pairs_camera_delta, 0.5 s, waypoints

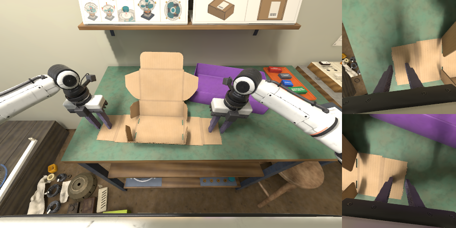R 198 67 584, -7 62 78, 100 8 3, 41. L -299 52 597, 6 62 78, 100 -1 -7, 41. Base. Head 0 52. Camera 514, 0 -62 -78

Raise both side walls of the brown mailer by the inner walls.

R: position x=-9 y=+0 z=+0 rotation rx=+0.0 ry=-0.5 rz=+0.2 grip=-1 | L: position x=+9 y=+1 z=+0 rotation rx=-0.2 ry=+0.8 rz=-0.2 grip=-1 | base forward=+0 left=+0 turn_left=+0.0
